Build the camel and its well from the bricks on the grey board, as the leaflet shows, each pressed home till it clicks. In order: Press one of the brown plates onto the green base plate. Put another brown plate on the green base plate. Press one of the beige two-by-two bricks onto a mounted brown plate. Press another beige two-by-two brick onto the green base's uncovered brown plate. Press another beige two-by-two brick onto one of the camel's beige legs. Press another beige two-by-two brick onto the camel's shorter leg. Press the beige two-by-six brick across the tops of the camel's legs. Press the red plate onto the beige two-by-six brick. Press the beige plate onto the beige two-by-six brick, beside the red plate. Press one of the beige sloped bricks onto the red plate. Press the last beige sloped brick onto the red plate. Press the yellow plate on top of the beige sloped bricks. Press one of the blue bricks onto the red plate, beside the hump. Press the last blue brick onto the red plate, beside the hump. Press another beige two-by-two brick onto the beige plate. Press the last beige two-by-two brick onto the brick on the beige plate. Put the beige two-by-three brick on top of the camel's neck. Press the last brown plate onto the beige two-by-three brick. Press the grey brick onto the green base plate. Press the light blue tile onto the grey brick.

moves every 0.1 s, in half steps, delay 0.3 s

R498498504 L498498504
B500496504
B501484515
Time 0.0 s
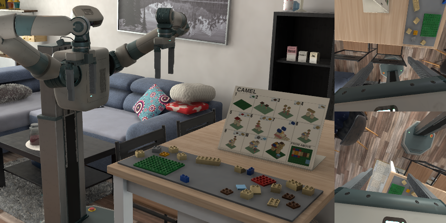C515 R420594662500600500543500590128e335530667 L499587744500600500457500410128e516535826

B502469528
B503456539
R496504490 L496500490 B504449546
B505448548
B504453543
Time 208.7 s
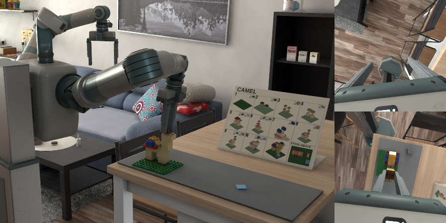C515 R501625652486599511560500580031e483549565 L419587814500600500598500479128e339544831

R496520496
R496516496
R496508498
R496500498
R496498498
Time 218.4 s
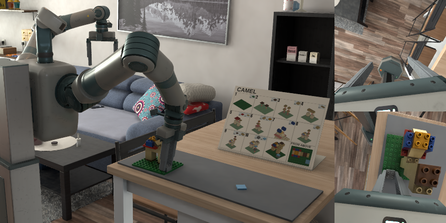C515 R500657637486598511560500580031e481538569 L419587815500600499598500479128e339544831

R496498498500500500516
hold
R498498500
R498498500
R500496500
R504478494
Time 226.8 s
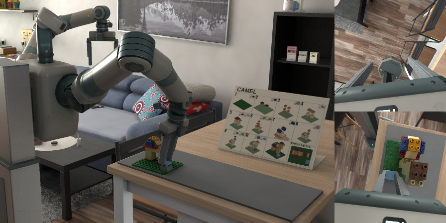C515 R499651638480597515560500580031e477538567 L419587814500600500598500479128e339544831

R496520498
R496518496
hold
R498508498
R498500500500500502500
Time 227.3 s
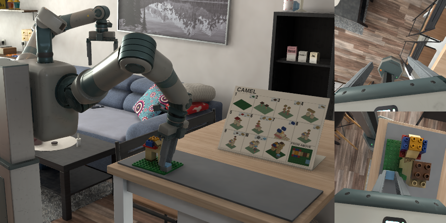C515 R499653638480597515560500580031e478539567 L419587814500600500598500479128e339544831

R498498500
hold
hold
hold
R498498500500500500516
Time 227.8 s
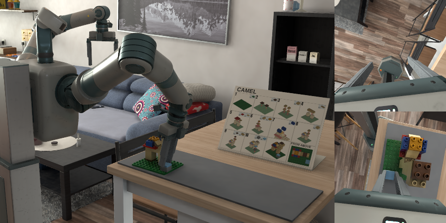C515 R499653638480597515560500580031e478539567 L419587814500600500598500479128e339544831

hold
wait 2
R498496496
R507480488496500496500
R517460477492500492500
R530434463491500486500
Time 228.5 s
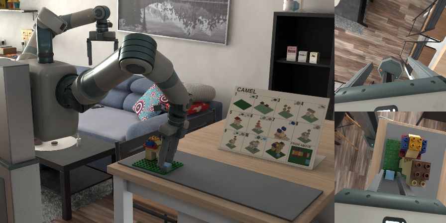C515 R500653638479597515560500580047e478539567 L419587814500600500598500479128e339544831

R538414454491500486500e440442501
R545398444489500485500
R549390440489500485500
R549390440489500485500
R547396444489500485500
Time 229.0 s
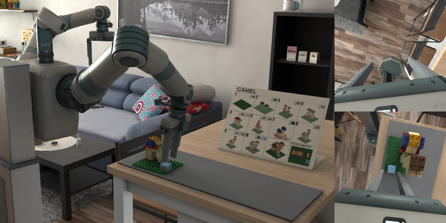C515 R504644633485598511560500580047e472532567 L419587814500600500598500479128e339544831

R540410450489500485500e454478496
R532428459489500485500e466496489
R519454475e483506487
R509476486e494506492
hold
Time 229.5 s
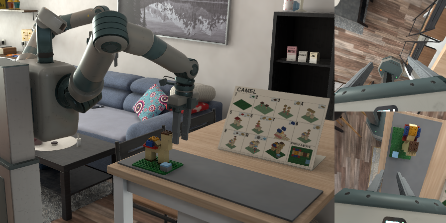C515 R514623621495600503560500580047e458523567 L419587814500600500598500479128e339544831

hold
hold
hold
hold
hold
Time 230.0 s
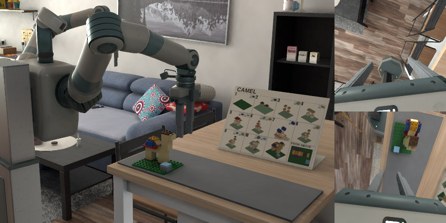C515 R517617618500600500560500580047e455524565 L419587814500600500598500479128e339544831

hold
hold
hold
hold
hold
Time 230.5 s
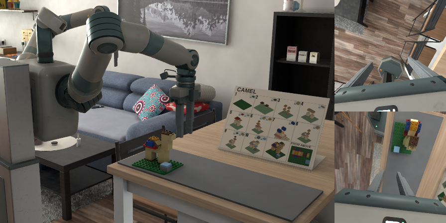C515 R517617618500600500560500580047e455524565 L419587814500600500598500479128e339544831

hold
hold
hold
hold
hold
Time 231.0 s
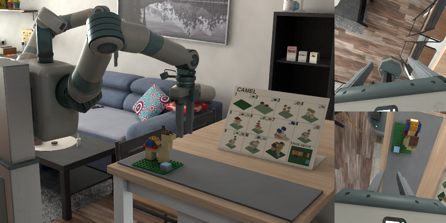C515 R517617618500600500560500580047e455524565 L419587814500600500598500479128e339544831

done
